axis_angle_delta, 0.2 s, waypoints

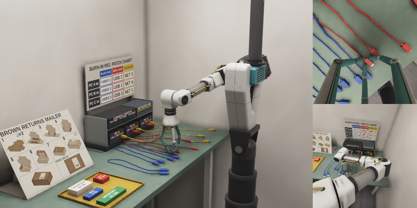R 440 -167 15, -4 0 -100, -98 -22 4, 20, tips 0 -11 200, 19 11 199, -14 8 199. Base. Camera -510 1583 781, 50 -83 -25, -86 -51 0

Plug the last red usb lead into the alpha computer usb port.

position: 0.0 0.0 -0.3; rotation: 0.18 -0.98 -0.09 0.1; gripper: 1.9; thumb: 0.0 0.0 0.0; index: 0.0 -0.1 0.0; middle: 0.0 0.0 0.1
base: 0.0 -0.1 0.0
